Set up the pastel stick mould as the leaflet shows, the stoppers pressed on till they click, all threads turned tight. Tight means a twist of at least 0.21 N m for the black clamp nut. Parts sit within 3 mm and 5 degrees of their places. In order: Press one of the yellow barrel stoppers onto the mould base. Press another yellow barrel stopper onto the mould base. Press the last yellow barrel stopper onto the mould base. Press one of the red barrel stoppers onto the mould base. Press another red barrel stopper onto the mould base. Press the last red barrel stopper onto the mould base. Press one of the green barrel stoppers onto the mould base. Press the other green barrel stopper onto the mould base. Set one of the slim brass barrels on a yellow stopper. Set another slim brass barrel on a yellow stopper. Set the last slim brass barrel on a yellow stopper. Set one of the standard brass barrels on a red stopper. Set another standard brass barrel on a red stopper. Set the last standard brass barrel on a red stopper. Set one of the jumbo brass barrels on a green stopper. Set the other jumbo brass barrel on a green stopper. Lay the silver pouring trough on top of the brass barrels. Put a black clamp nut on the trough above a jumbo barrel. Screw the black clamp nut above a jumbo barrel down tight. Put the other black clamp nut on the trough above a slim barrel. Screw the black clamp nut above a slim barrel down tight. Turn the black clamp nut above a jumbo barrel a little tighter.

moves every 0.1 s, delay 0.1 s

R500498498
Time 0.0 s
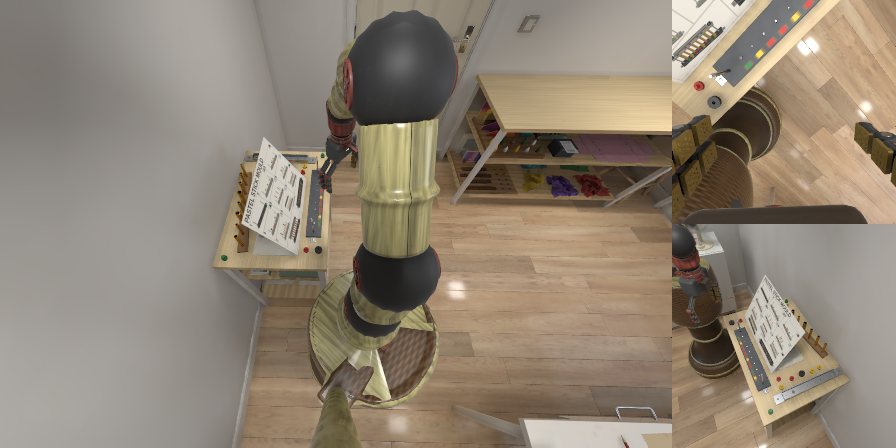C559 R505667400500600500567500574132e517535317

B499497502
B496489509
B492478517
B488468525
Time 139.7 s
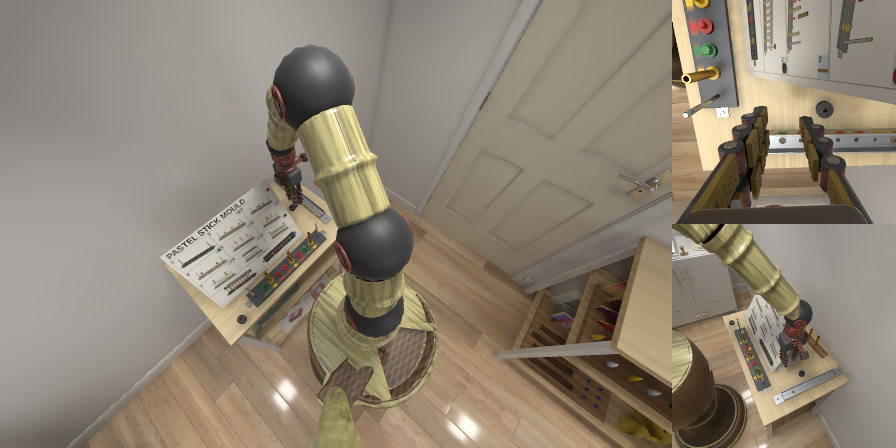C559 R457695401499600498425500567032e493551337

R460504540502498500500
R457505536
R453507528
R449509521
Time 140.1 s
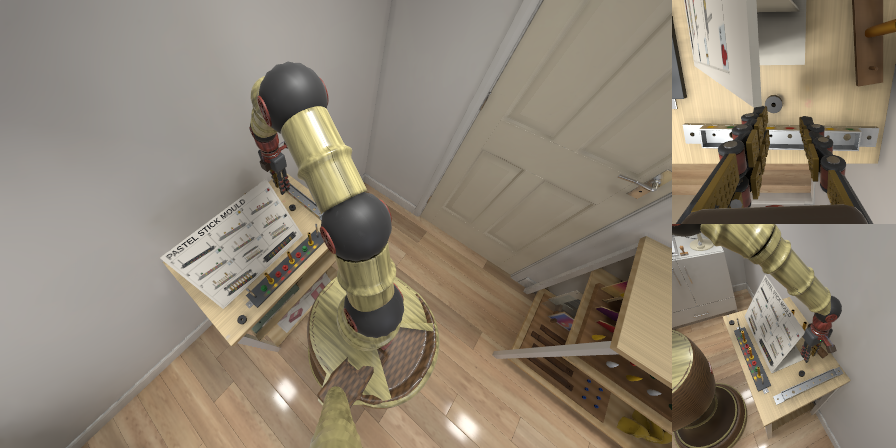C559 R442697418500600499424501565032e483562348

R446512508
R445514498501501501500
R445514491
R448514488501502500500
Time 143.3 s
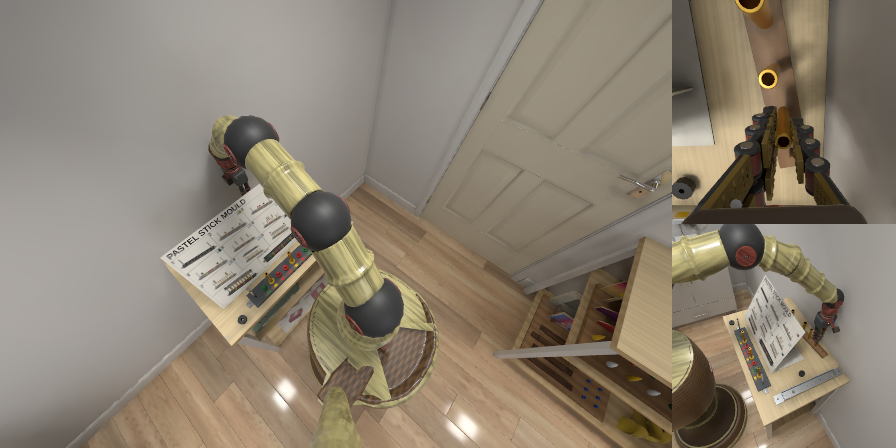C559 R401719419500600500425500566013e459589355

R501478500
R501475500
R501481500
Re497500503
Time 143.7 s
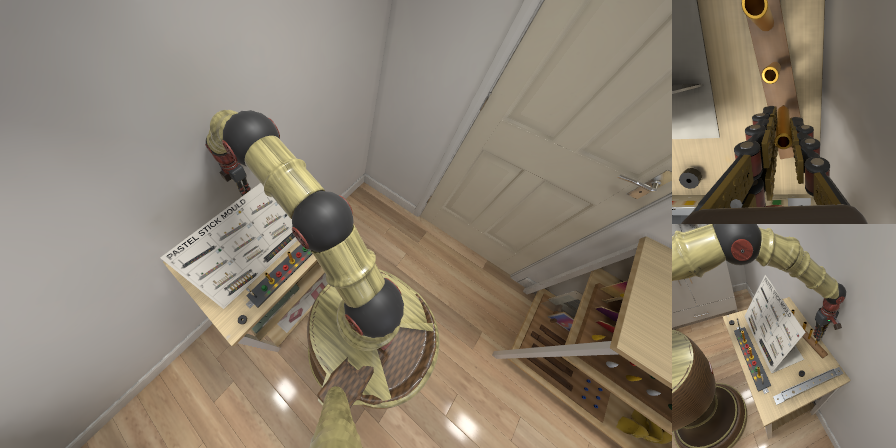C559 R401712420500600500425500566013e460584353

hold
hold
R512492501
R526485503
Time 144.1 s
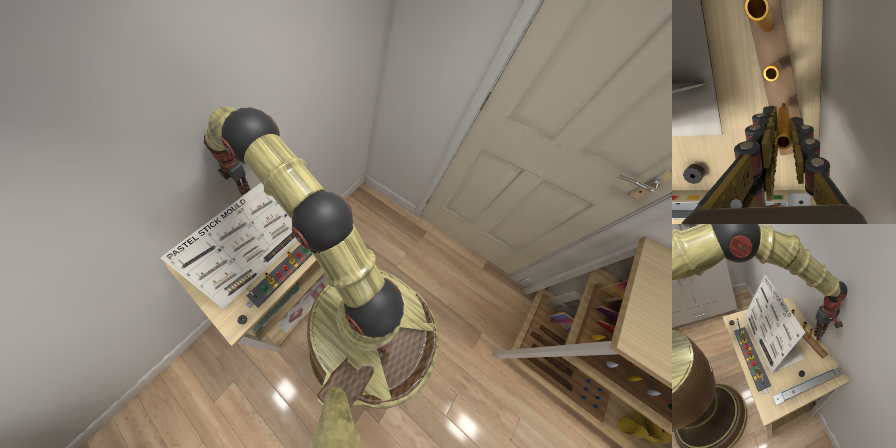C560 R402711420500600500425500566013e460583353

R541478506500499501500
R549477507500498500500
R554477506500498500500
R555480502499498499500
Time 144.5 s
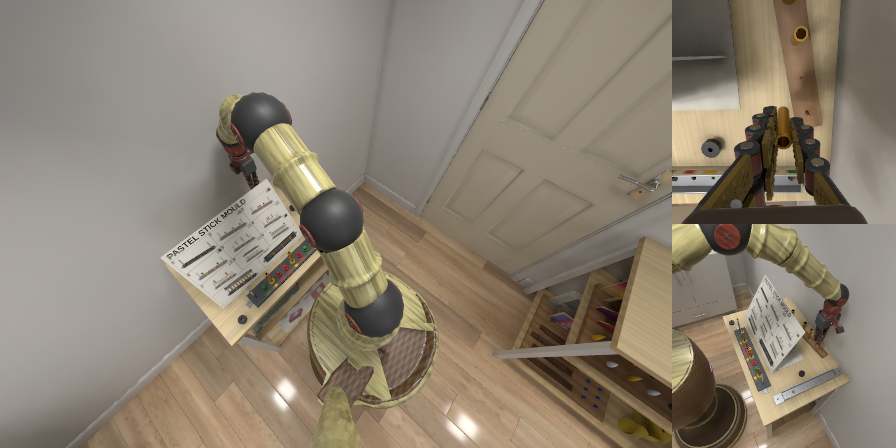C559 R416704422499600501424499566013e469574353

R554483494
R553488483500499499500
R550492471
R546494463500500499500
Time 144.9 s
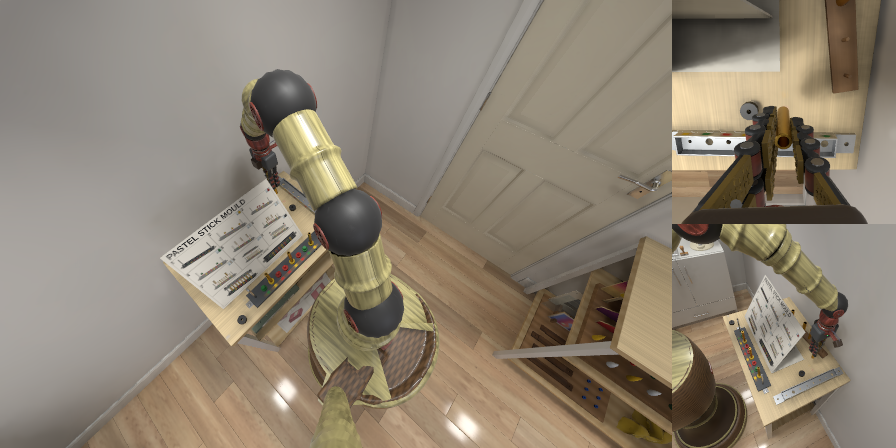C560 R437698420499600500423499564013e482563349

R542495459
R539496456499501499500
R535498454
R531500451499502499500
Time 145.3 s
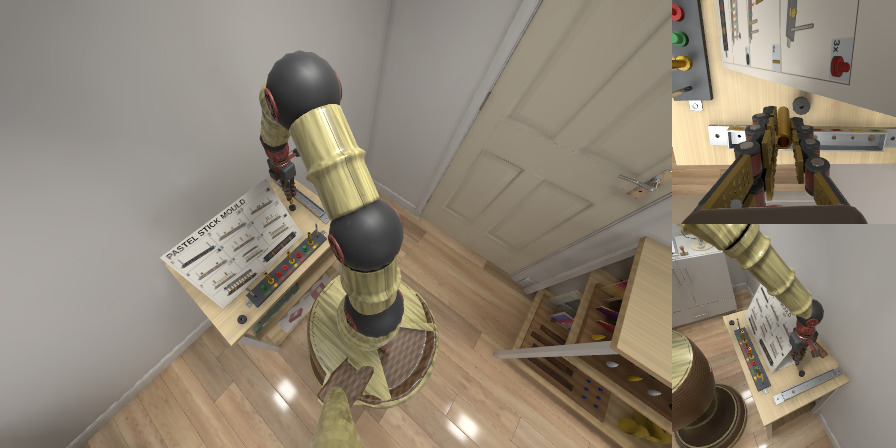C559 R455697404499600501423499564013e491552339

R521503446
R509506443
R499511443
R493514444499501500500
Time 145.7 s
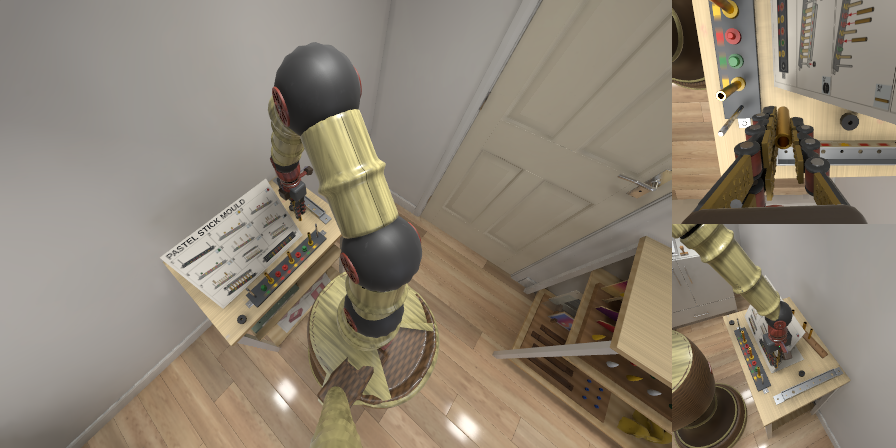C559 R463698383500600501425499566013e495546328

R493519447
R496522451
R500522463
R502518477
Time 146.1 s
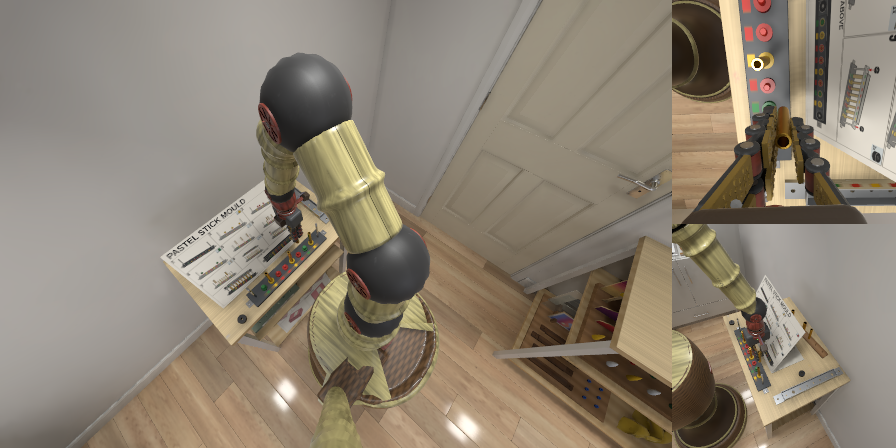C559 R461706362500600500425500567013e492546322

R502510490
hold
hold
hold
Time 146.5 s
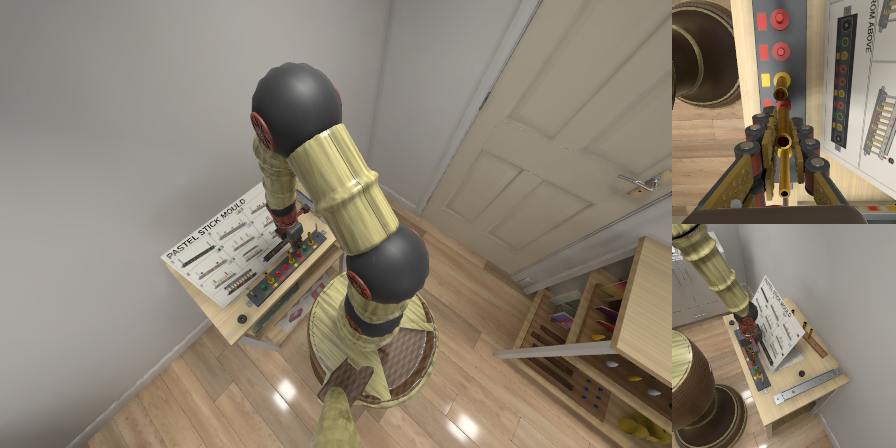C559 R461712356500600500425500566013e490548322

R502499500500500501500
R502500500500500502500
R502501500
R501501499
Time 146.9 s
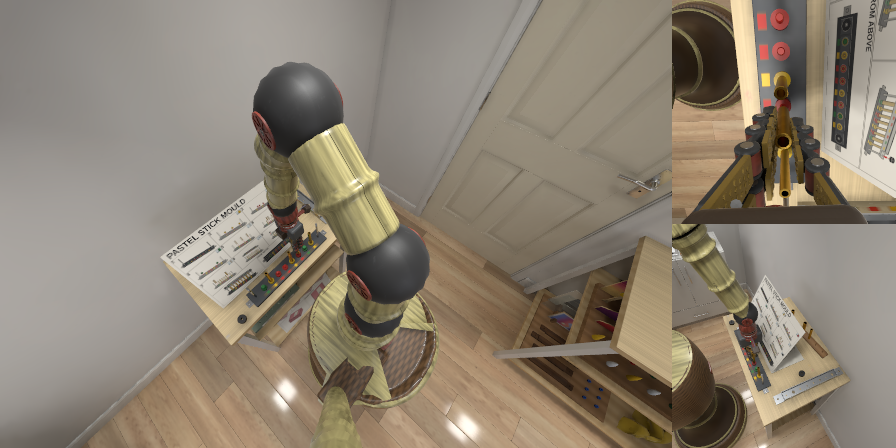C559 R462712356499600500425499567013e490548322

R501502499
R501504499
R501509500
R501512500
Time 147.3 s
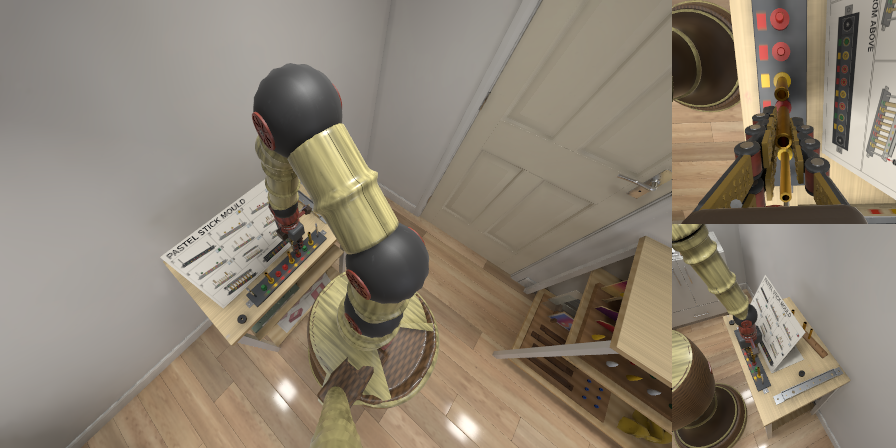C559 R462713356498600500425499567013e490549323

R501508500
hold
hold
R501500500500500500518
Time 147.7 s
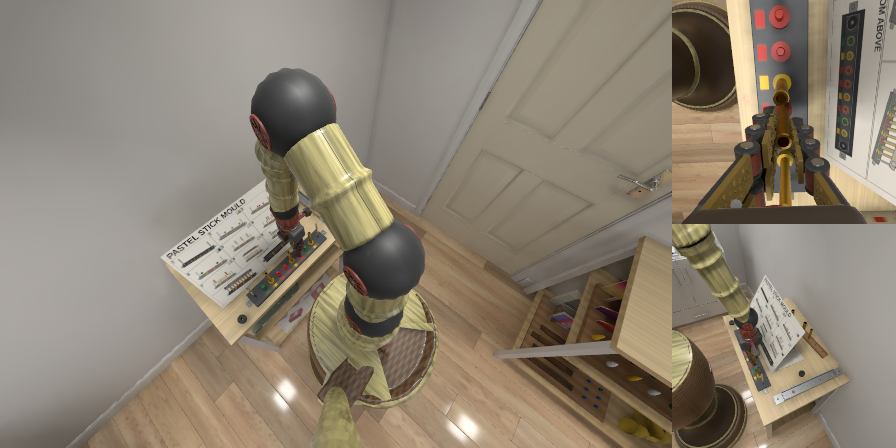C559 R462717356498600500425499567013e488551326

hold
hold
hold
hold
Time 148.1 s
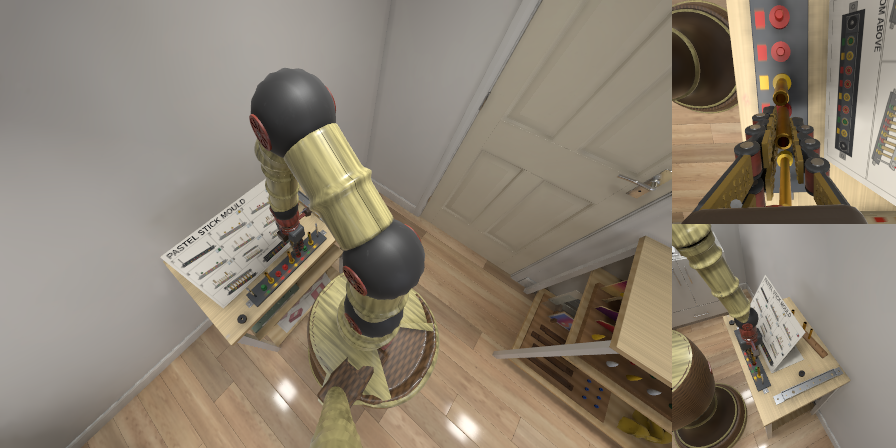C559 R461717356498600499425499567013e488551326

hold
hold
hold
R501492499
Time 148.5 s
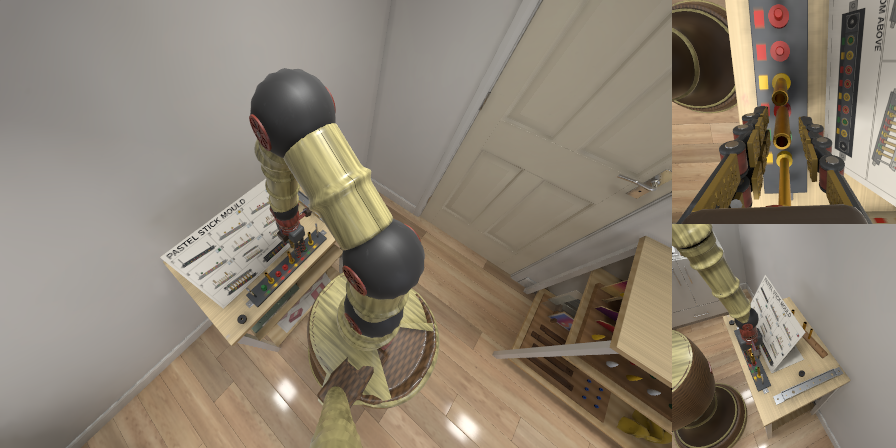C559 R462717356498600499425499567031e488551326

R501480499
R501469501
R501463502
R502467511
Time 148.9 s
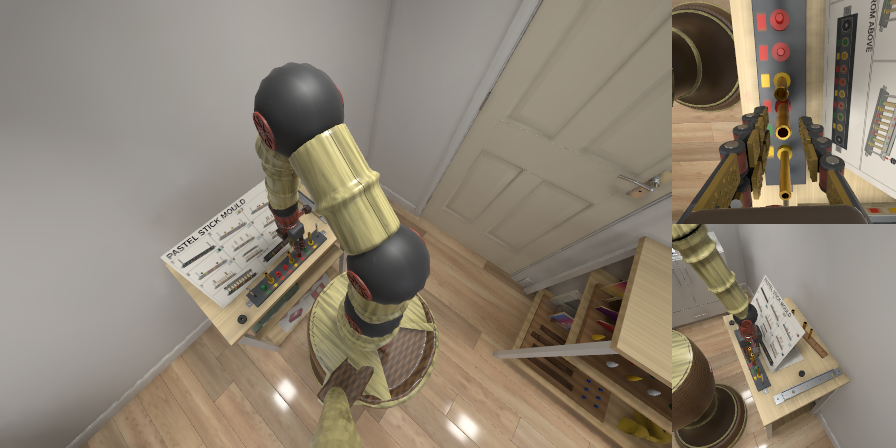C559 R462710356498600500425499567031e492547321

R502476528500501500500
R504485544
R505488554
R504487558
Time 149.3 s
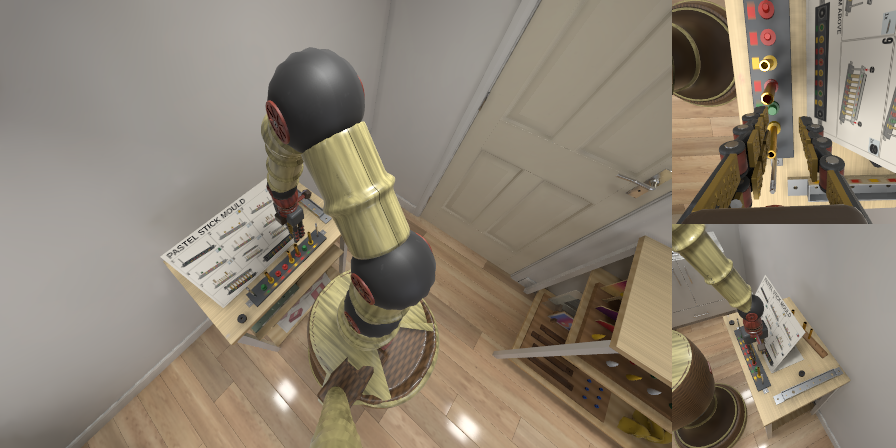C559 R462700366498600500426498567031e496543321

R501487559
R495489556
R486491555501500499500
R476494552501499499500
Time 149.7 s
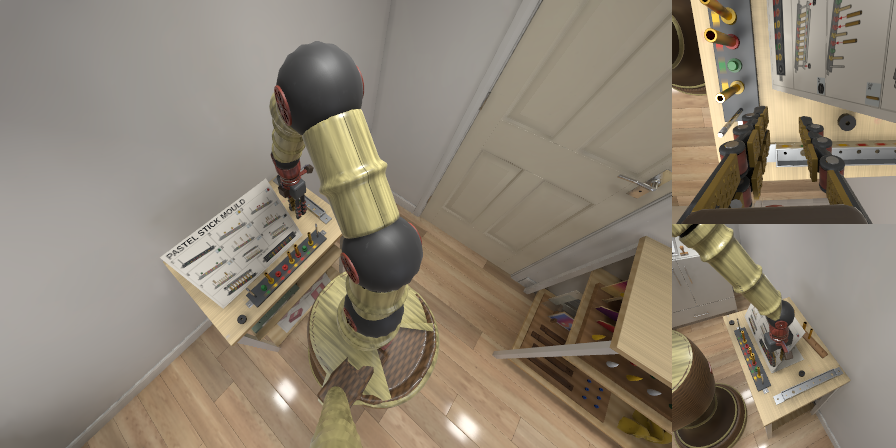C559 R462696389498600499426499567031e496547331

R467497548
R461499544501498500500
R458500540502498500500
R455501535502498500500
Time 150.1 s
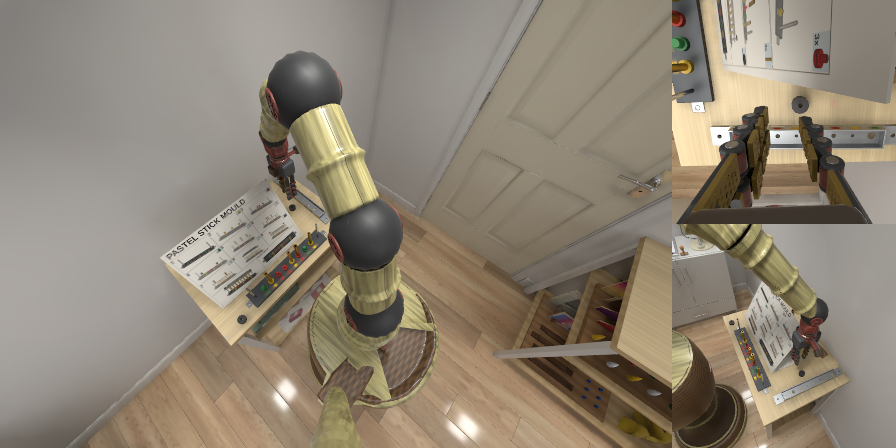C559 R450695410499600498425500566031e489555343

R451503528
R448506515
R445510499
R445513486
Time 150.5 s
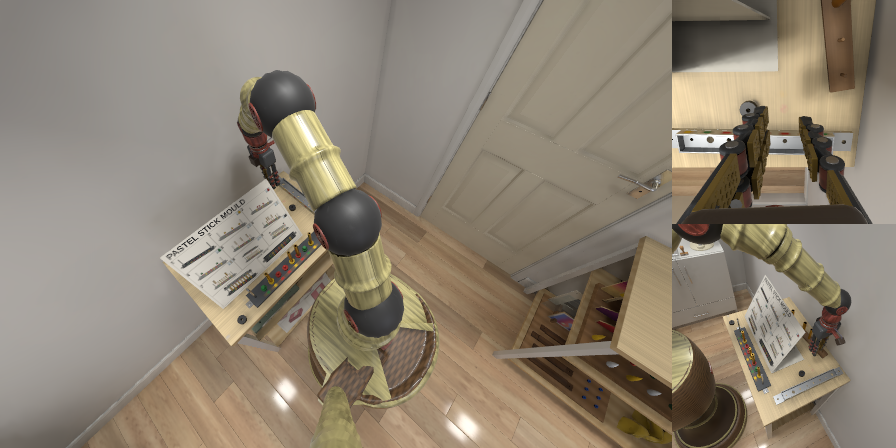C560 R431697422500600499424500565031e478566350

R447515478501501500500
R449516474501502500500
R450516473
R456514477501501501500
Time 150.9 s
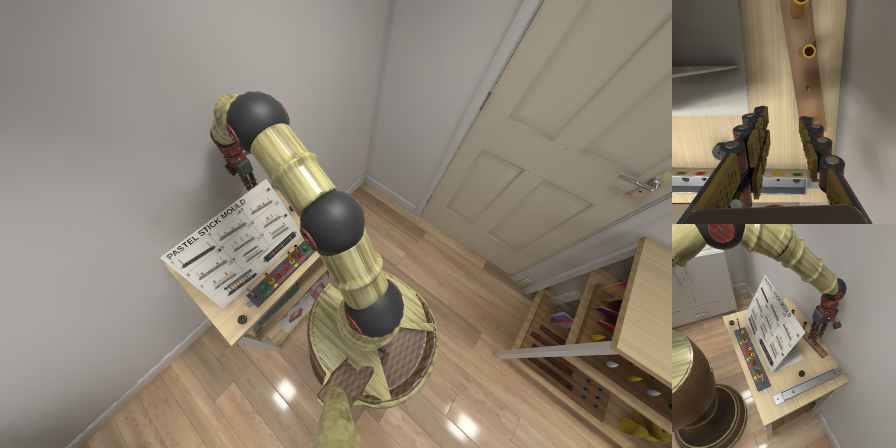C559 R409703415501600500425501566031e465574349

R467510482500501501500
R481506489
R493501495
hold
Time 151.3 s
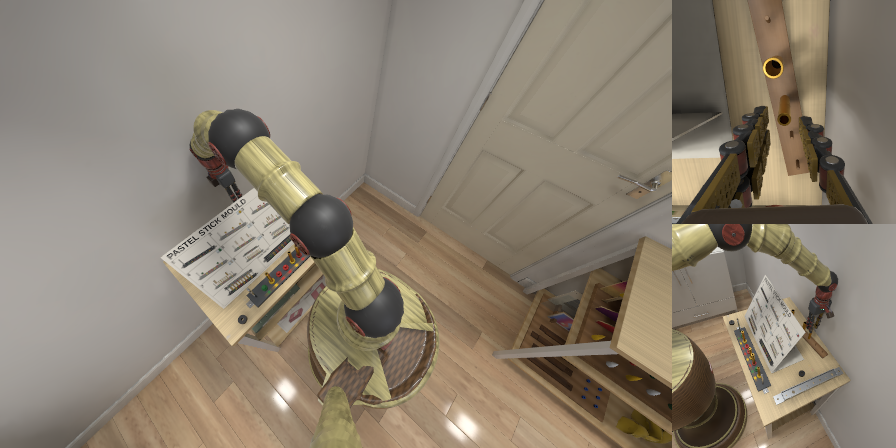C559 R395708408501600500426501567031e457580347

hold
hold
hold
R501509500
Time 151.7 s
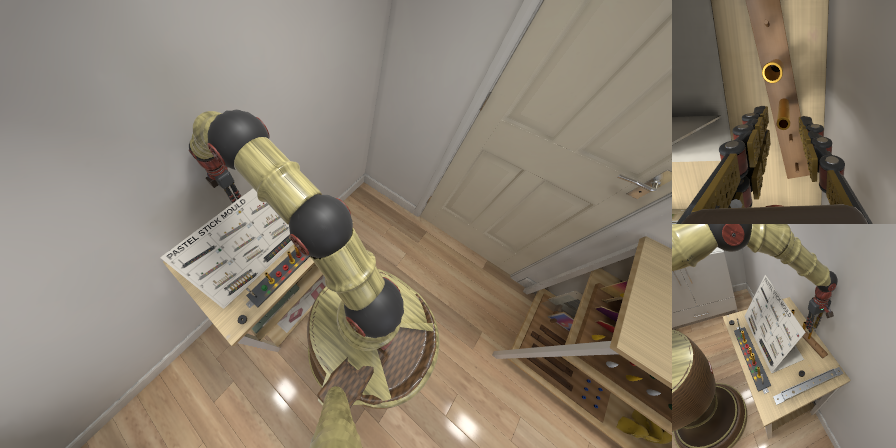C559 R394708408500600500426500567031e457580347

R501520499
R502527499
R501523500
R502513499
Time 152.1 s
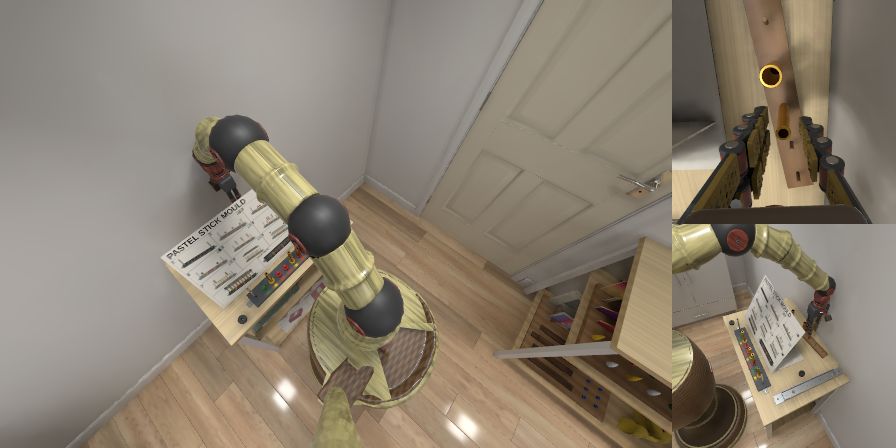C559 R394716408500600500426500567031e455584349

hold
R501498499
R502499499500500500469
hold
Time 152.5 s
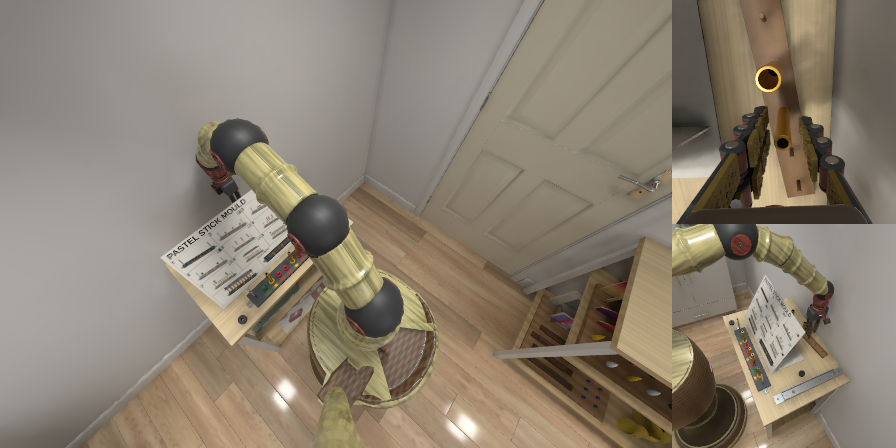C559 R394719408500600500426500567031e455586349

Re496502504
R501498500
hold
hold
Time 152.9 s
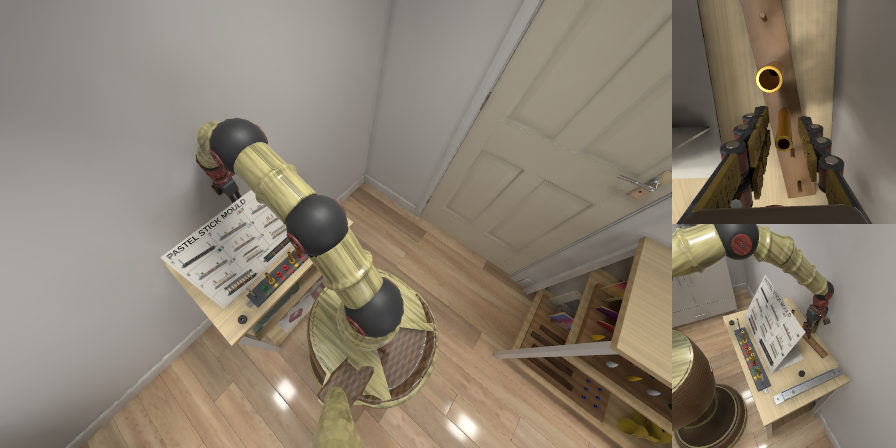C559 R394720408500600500426500567028e454586349

hold
hold
hold
hold
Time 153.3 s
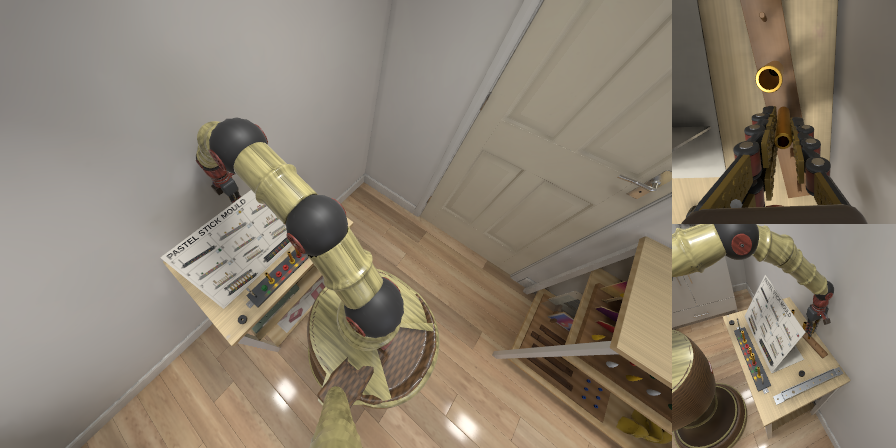C559 R394719408500600500426500567013e454586349

R501497500
R501492499
R501486500
R501478500
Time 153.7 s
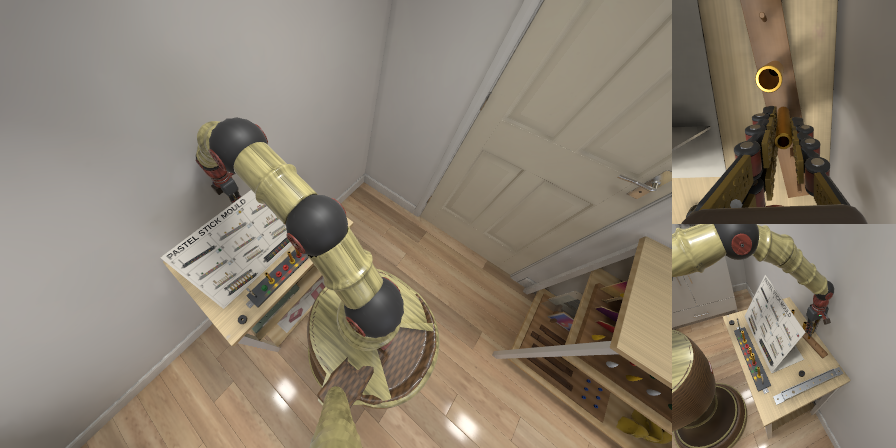C559 R394719408500600500426500567013e455585349

R502475500
R501482500
R501492500
R501499499500500500500
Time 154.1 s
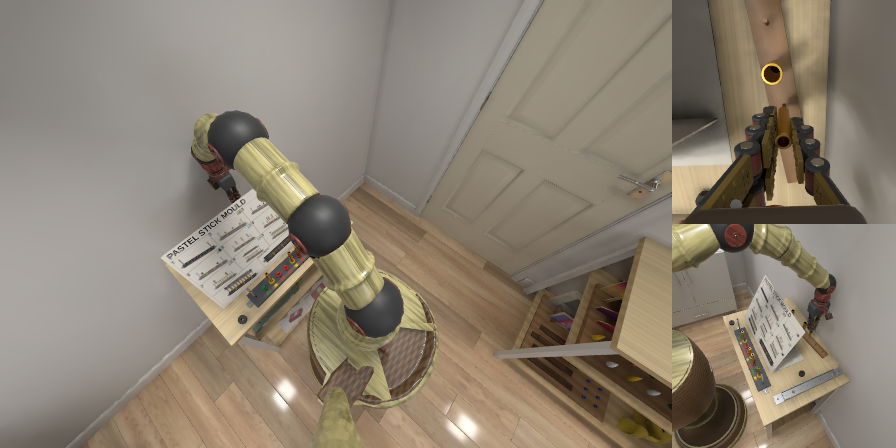C559 R394711408500600500426500567013e456581348

hold
hold
hold
hold
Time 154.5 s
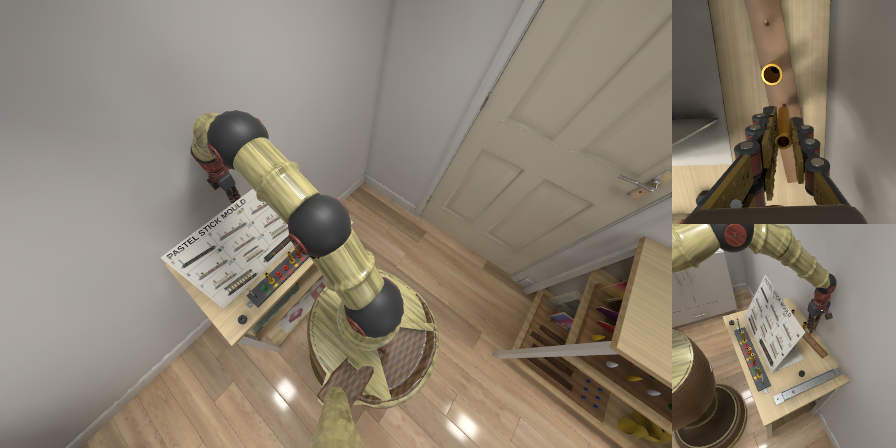C559 R394711408500600500426500567013e456581347

hold
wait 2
R511490504
R523483510
R537477517500499501500
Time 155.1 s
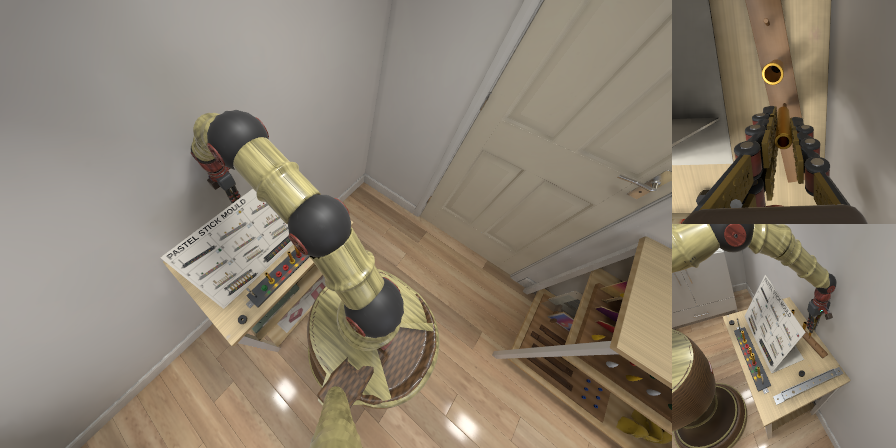C559 R396710408500600500425500567013e457580347

R546477521
R549476524500499500500
R549477524500498499500
R550478521
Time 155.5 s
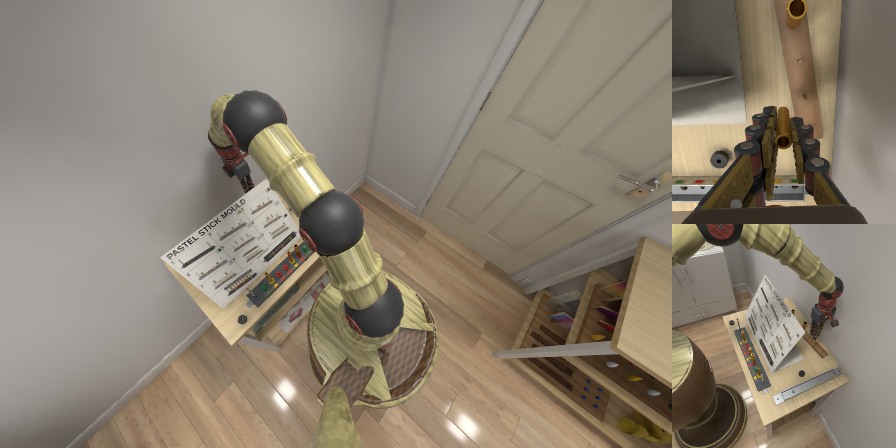C559 R411701416499600500425499566013e468571349

R552478515
R553479504500499499500
R553480492
R550483478
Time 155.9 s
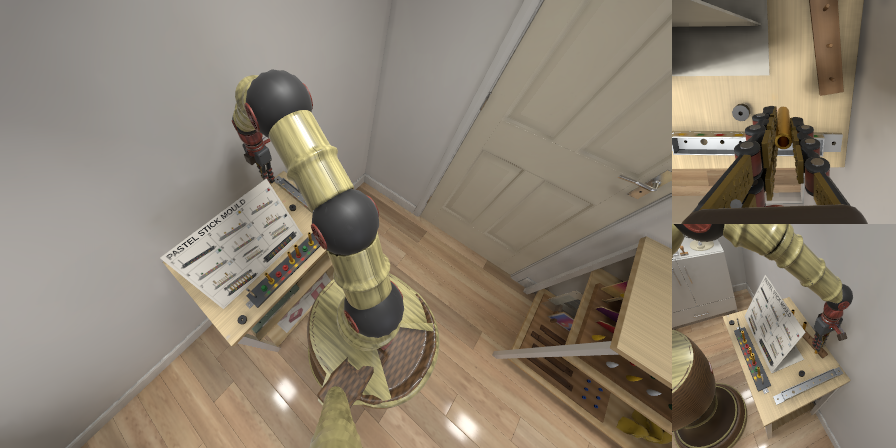C560 R433693422499600500423499564013e480563349

R545486467
R540488459
R536490454
R531492450499501499500
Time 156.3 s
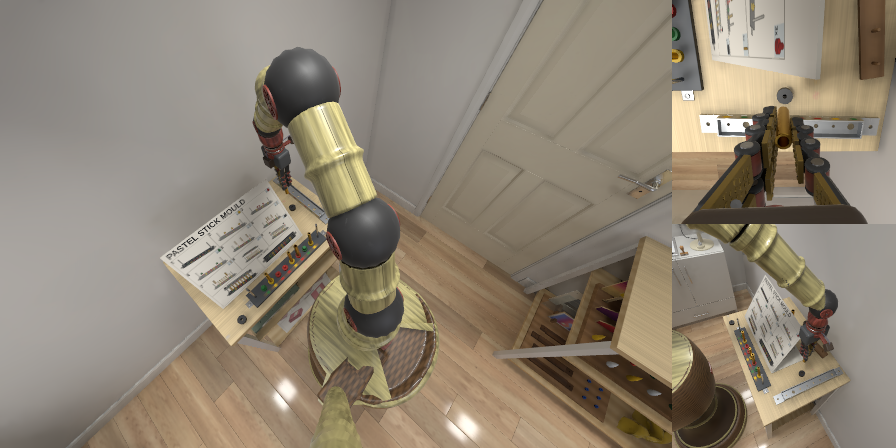C559 R451688411499600501423499564013e491551339

R525494447
R511499445
R496506444499501500500
R483511446
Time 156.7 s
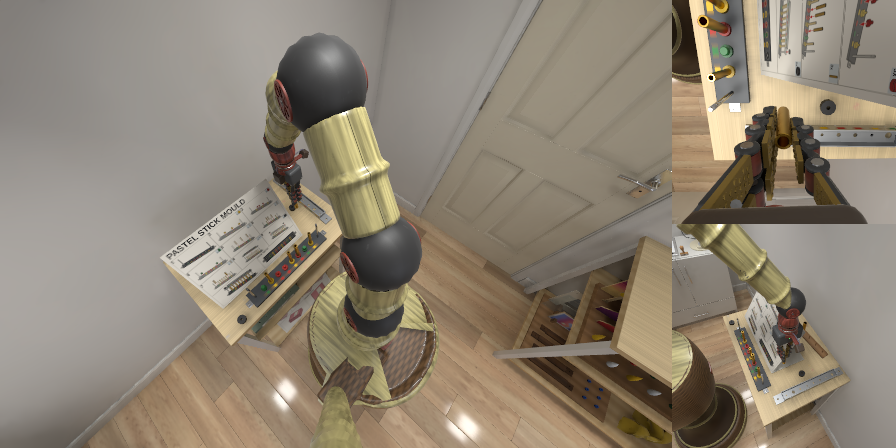C559 R461686391500600501424499565013e497543326

R475513449
R472514450499501500500
R473515450
R478516449
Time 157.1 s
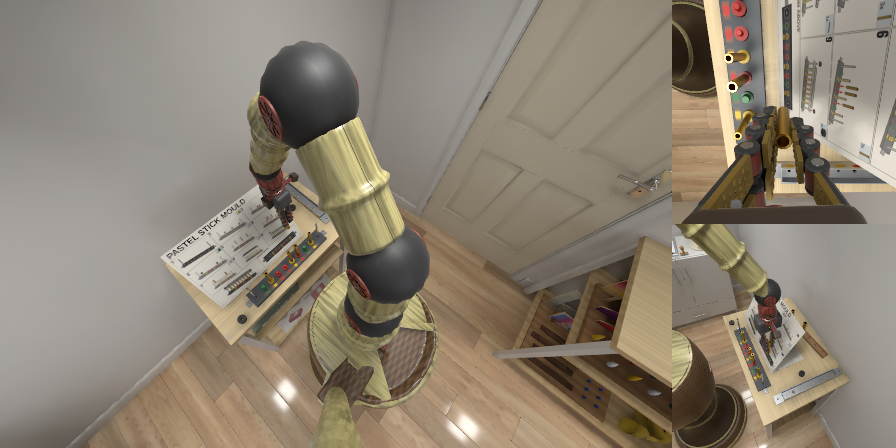C559 R452692370501600501425500566013e494542318

R484516449
R495515454499501501500
R504514462
R512518473
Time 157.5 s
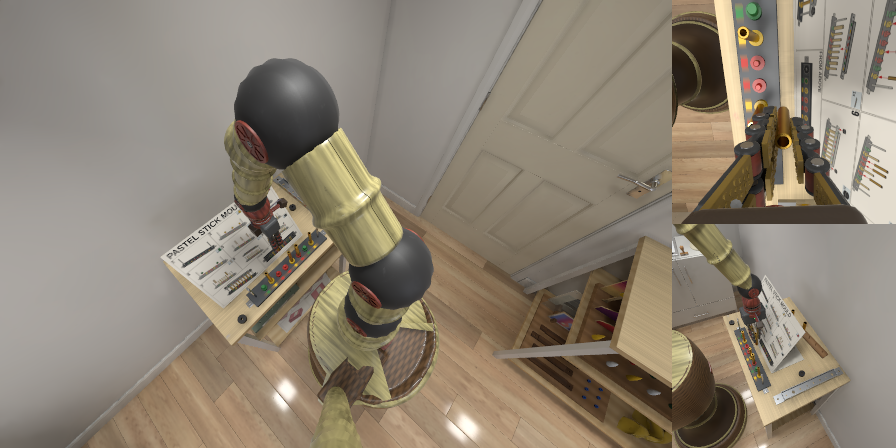C559 R445699350501600501425500566013e489542312

R514522483
R510524491
R504522497
R501513500
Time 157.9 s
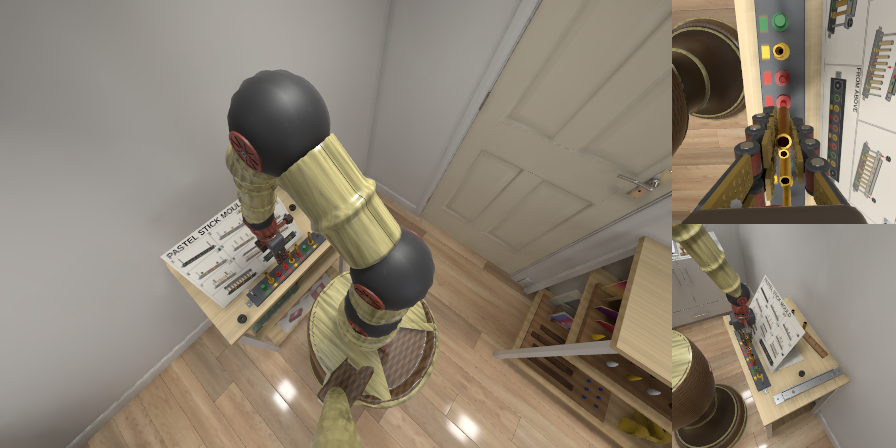C559 R449708342500600500426500567013e485545313

R501504500
hold
hold
R502499500500500502500
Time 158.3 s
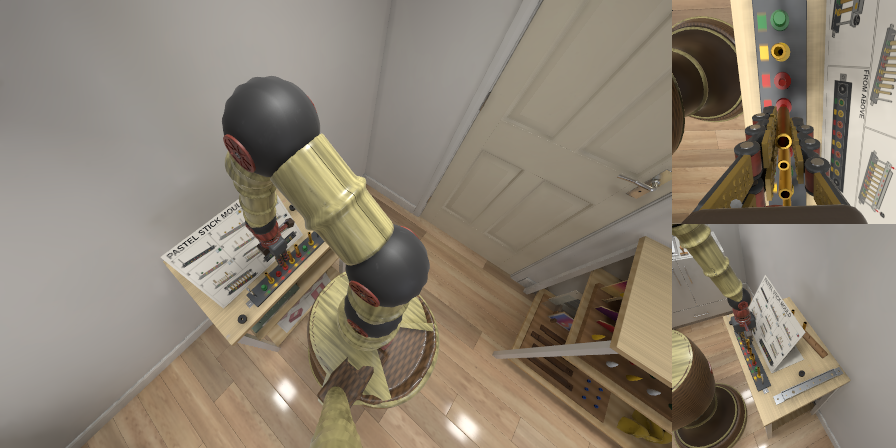C559 R449712342500600500426500567013e484548315

R502500500500500503500
R502500500
R502500500
R501502500
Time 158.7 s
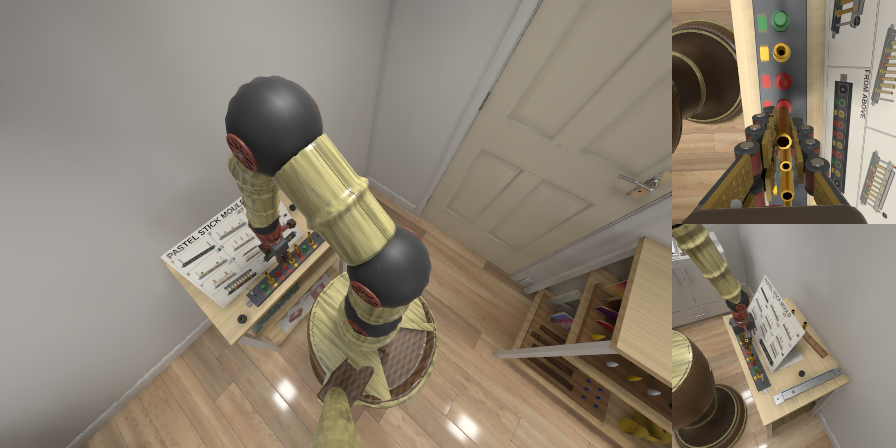C559 R450712342498600500426498567013e484548315

R501505500
R501509500
R501511500
R502508500
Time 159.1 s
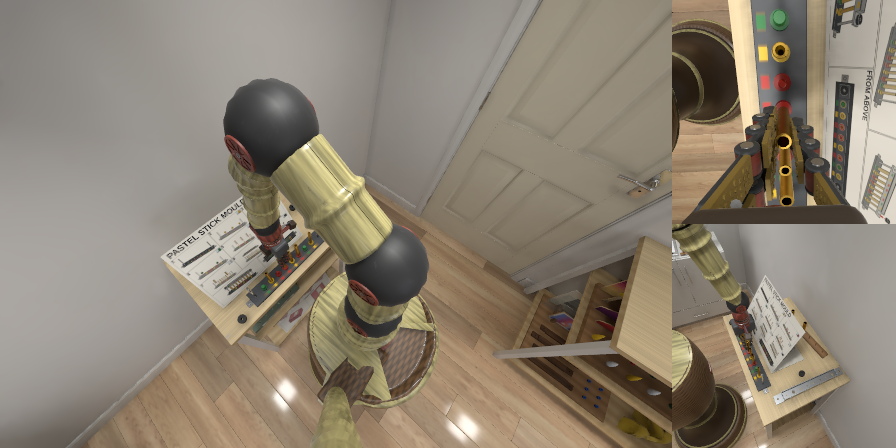C559 R449715342498600500426498567013e482549316

hold
hold
R502500499500500500518
hold
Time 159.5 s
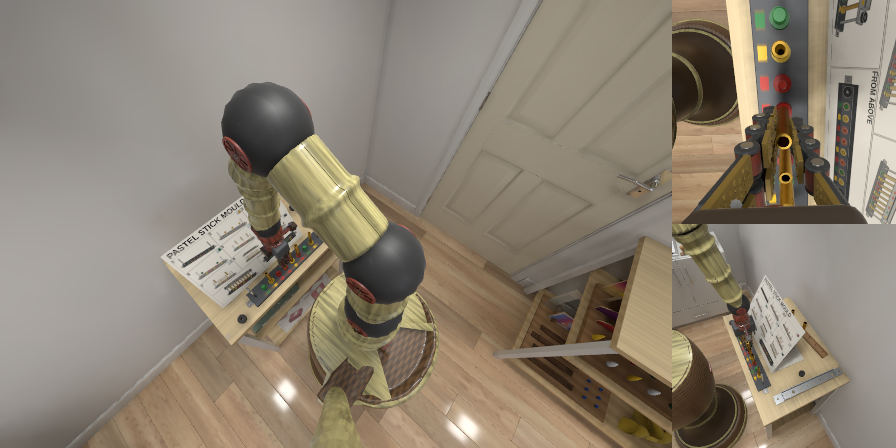C559 R449717342497600500426498567013e481551317

hold
hold
hold
hold
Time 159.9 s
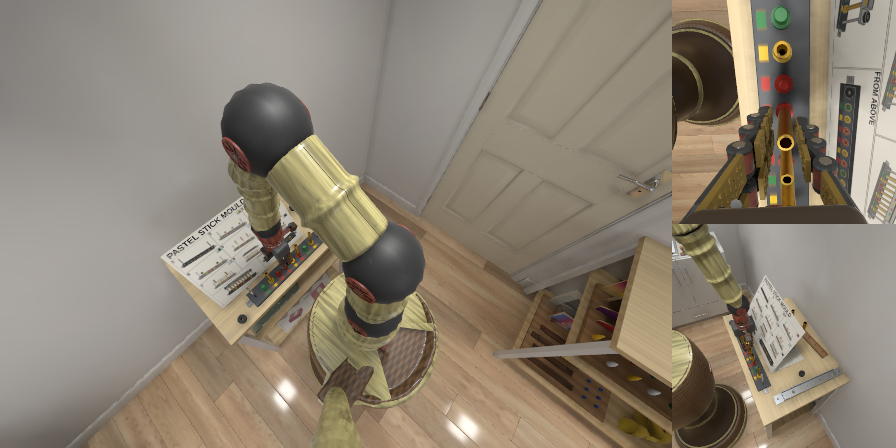C559 R450717342498600500426498567026e481551317

R501491501
R501479501
R498465501
R495454501
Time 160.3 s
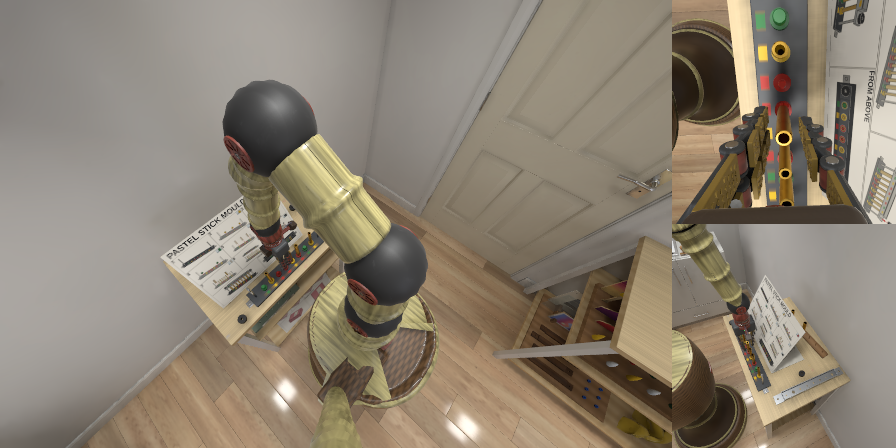C559 R450714342497600500426498567031e484549315

R483449504
R470453506
R460458508
R456461509
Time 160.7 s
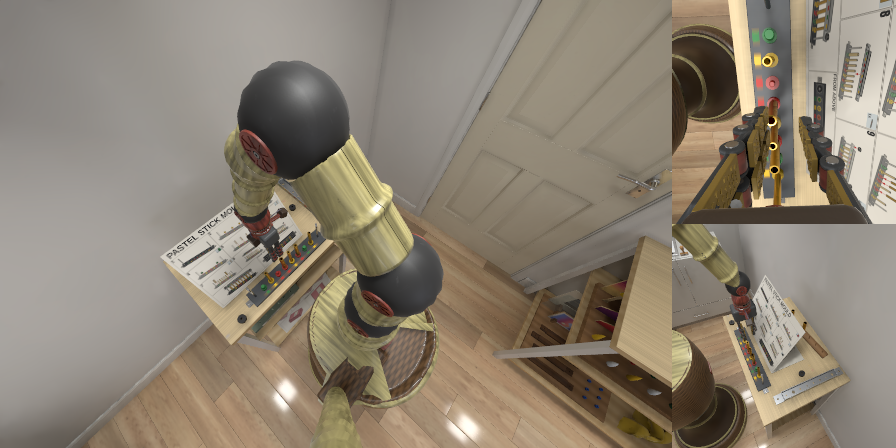C559 R442695344497600500426498567031e491540307

R456461509500500499500
R458460508
R459460507
R458460508
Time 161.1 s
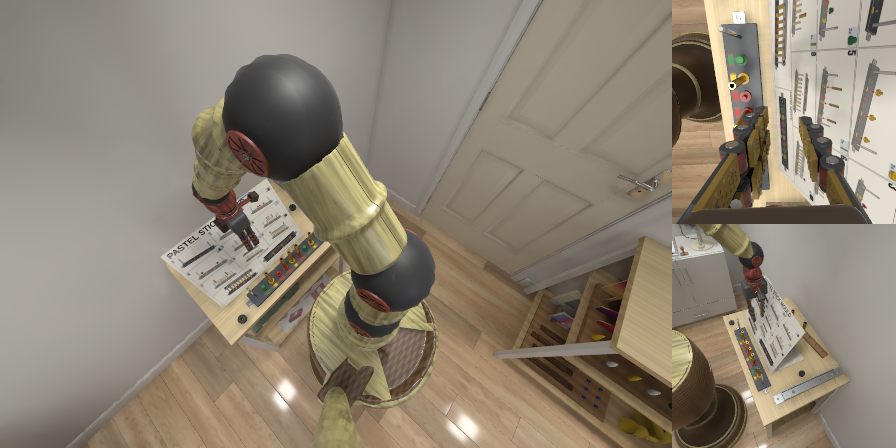C559 R425679347499600500426499567031e490538305

R456463509
R453468511
R450475513500501500500
R448482515
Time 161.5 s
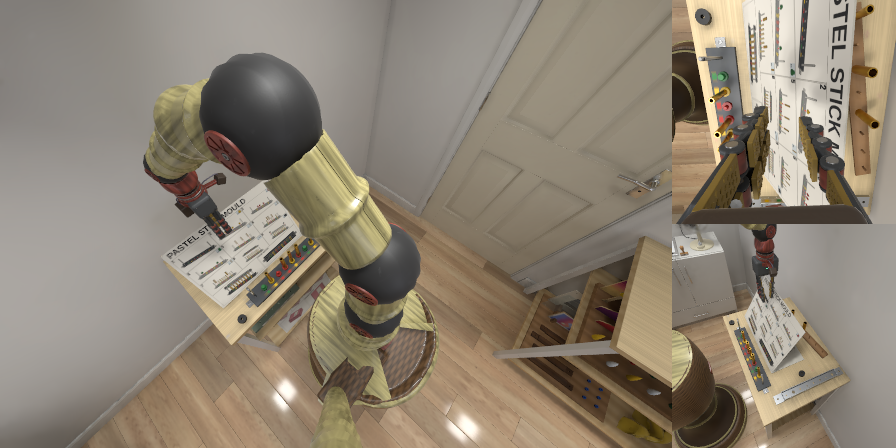C559 R406664350499600500426499567031e483538306

R447492516
R447503516
R451516512
R457530505500500501500
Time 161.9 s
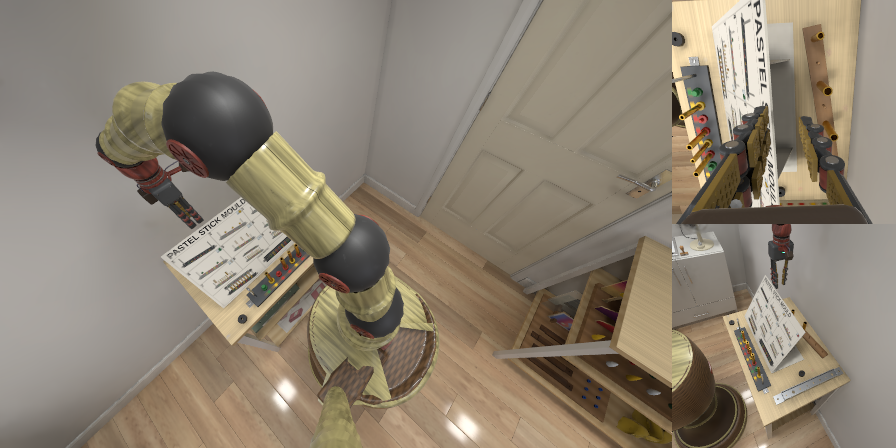C559 R385661357500600500426500567031e469546312

R465542497
R472548491
R478551488
R481553487501499501500
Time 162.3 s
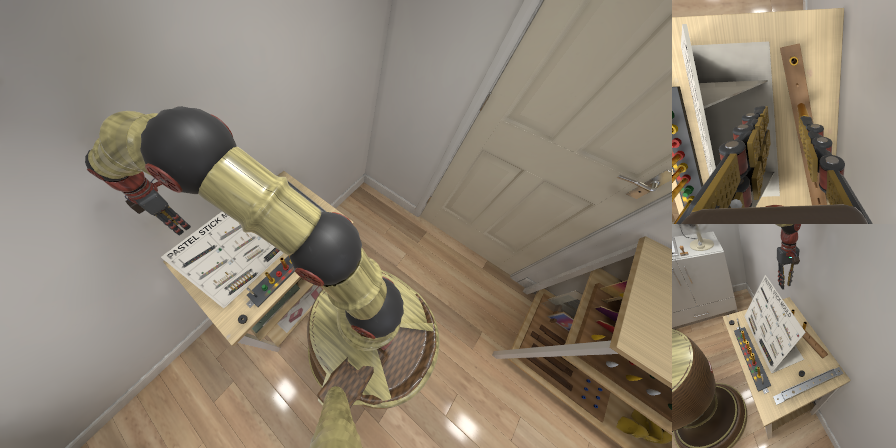C559 R369676356500600500426500567031e454559316

R482553488
R482552488
R485546490500500501500
R490535492
